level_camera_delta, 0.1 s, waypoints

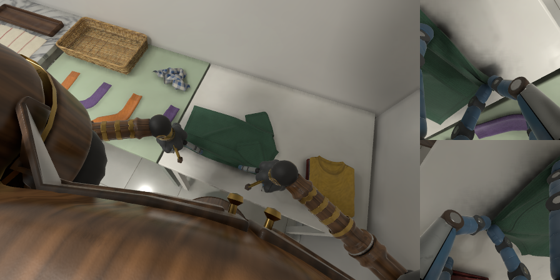R 256 885 211, 8 98 19, 37 -20 91, 0, tips 0 -12 175, 123 0 175, 0 7 172, -116 0 177. L -153 882 377, 8 98 19, -36 21 -91, 0, tips 0 9 180, 116 0 177, 0 -10 179, -115 0 177. Base. Camera 916, 0 91 41, 100 0 0

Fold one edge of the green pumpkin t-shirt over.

R500506498498500500500t500516490i507500495m500480486r500500500 L500506498498500501500t500473482i500500500m500535474r499500500 B500499500
